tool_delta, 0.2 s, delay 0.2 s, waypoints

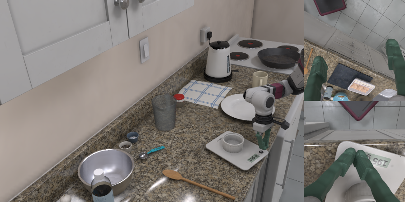R 414 835 1014, 9 99 -10, -75 0 -66, 0. L 444 449 457, 0 100 0, 20 0 -98, 100. Camera 1803, -3 50 86, 100 6 0

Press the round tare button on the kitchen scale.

R499519433501499500544 L500500500
